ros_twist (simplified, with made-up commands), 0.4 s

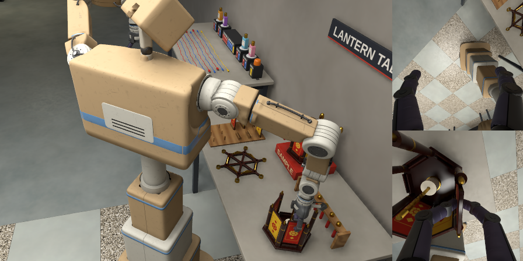R 110 -585 164, -3 -1 -100, -95 -30 4, 0, tips 0 -6 145, 0 10 146. L 352 280 572, 0 0 -100, 0 -100 0, 126, tips 0 75 146, 0 -74 147. Base. Camera -756 -540 1231, 71 33 -62, 44 -90 2

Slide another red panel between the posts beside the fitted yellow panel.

right_twist: {linear: {x: 0.001, y: 0.002, z: -0.024}, angular: {x: 0.00, y: 0.00, z: 0.00}}
right_gripper: {position: 0.000}
right_thumb: {thumb_x: 0.000, thumb_y: 0.000, thumb_z: 0.000}
right_index: {index_x: 0.000, index_y: 0.000, index_z: 0.000}
left_twist: {linear: {x: 0.000, y: 0.000, z: 0.000}, angular: {x: 0.00, y: 0.00, z: 0.00}}
left_gripper: {position: 0.126}
left_thumb: {thumb_x: 0.000, thumb_y: 0.000, thumb_z: 0.000}
left_index: {index_x: 0.000, index_y: 0.000, index_z: 0.000}
cmd_vel: {linear: {x: 0.000, y: 0.000}, angular: {z: 0.000}}
